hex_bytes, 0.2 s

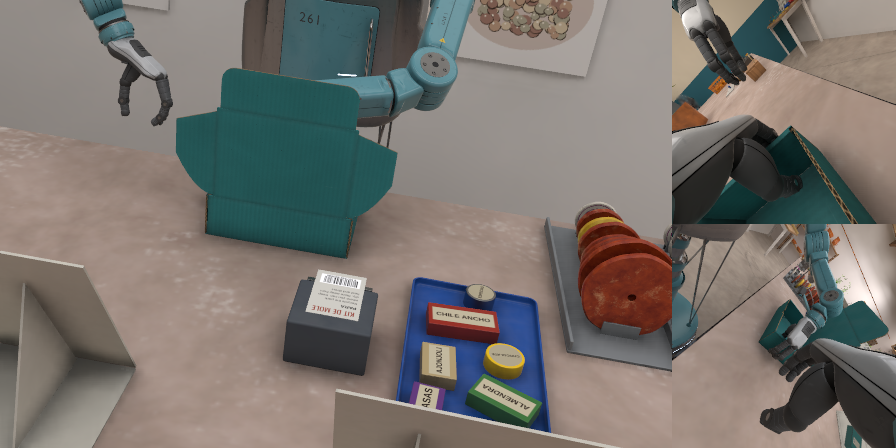R -297 605 1400, -7 98 -19, 94 0 -34, 54, tips 15 12 124, 21 81 125, 4 81 125. L -126 714 1342, 0 100 0, 99 0 -13, 28, tips 15 -25 124, 21 -68 125, 4 -68 125. Base. Camera 747, 6 50 87, 99 -12 0

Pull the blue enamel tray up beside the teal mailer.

8008008008008008006F38008008008008008008008008008007FF700800800800B28800800800800800800800800800800800800
